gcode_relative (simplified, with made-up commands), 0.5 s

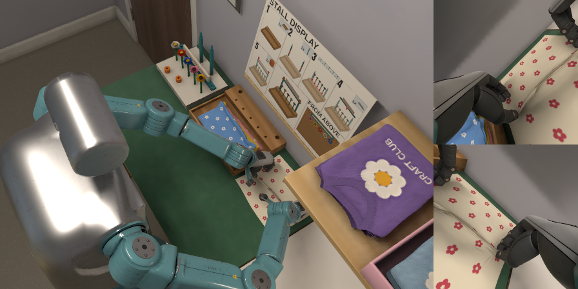R 593 -249 14, -1 0 -100, 100 -2 -1, 0, tips 15 32 123, 21 45 124, 5 44 123. L 589 -51 22, 1 0 -100, -100 2 -1, 32, tips 16 -23 125, 21 -70 125, 4 -70 125. Base. Camera 64 -550 1399, 28 42 -86, 85 -53 2

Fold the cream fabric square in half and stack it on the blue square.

T2 G91 G1 X-14.9 Y-0.5 Z-2.4 A0.0 B0.0 C0.0 S31.5
T2 M100 (thumb) -1.0 -0.7 0.0
